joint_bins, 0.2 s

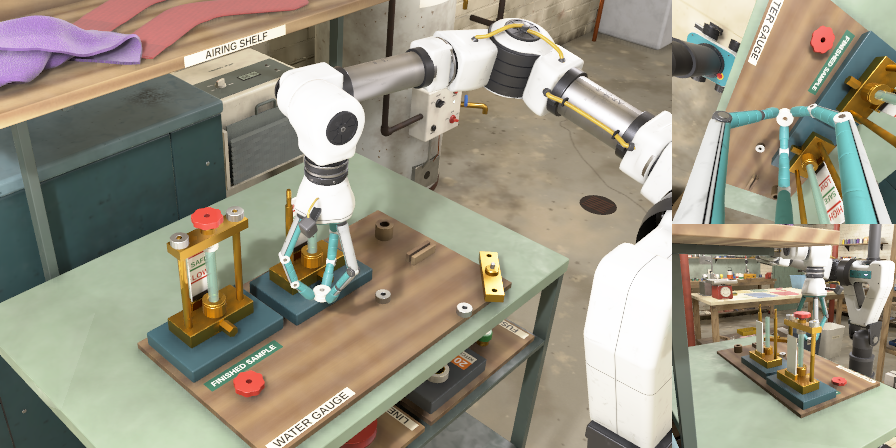R joints 106 7 -93 85 -77 89 -102, 461 139 122, 1 0 -100, 100 -1 1, 20, tips 0 -15 199, 14 9 199, -15 9 199. Torso joints 335. Base. Camera -220 805 889, 58 -59 -56, -70 -71 2

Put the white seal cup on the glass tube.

134 140 132 124 132 138 113 8 128 128 128 128 128 128 128 128 128 128 128 128 128
